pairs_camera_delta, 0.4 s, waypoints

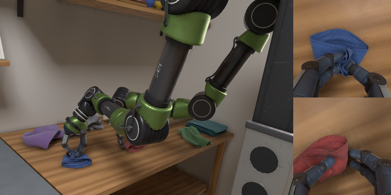R -89 215 1228, -19 94 29, -87 -3 -49, 27, tips 0 -22 145, 12 22 147, -12 21 147. L -287 219 1043, -13 96 24, -88 0 -48, 0, tips 0 7 146, 12 -5 147, -12 -5 147. Base. Camera 533, 13 -96 -23

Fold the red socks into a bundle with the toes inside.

R: position x=-1 y=+4 z=+1 rotation rx=-0.3 ry=+0.0 rz=-0.4 grip=-1 thumb thumb_x=+0 thumb_y=+0 thumb_z=+0 index index_x=+0 index_y=+0 index_z=+0 middle middle_x=+0 middle_y=+0 middle_z=+0 | L: position x=+0 y=+0 z=+0 rotation rx=+0.0 ry=+0.2 rz=+0.0 thumb thumb_x=+0 thumb_y=-28 thumb_z=-17 index index_x=+0 index_y=+21 index_z=-11 middle middle_x=+0 middle_y=+23 middle_z=-13 | base forward=+1 left=+0 turn_left=+0.0
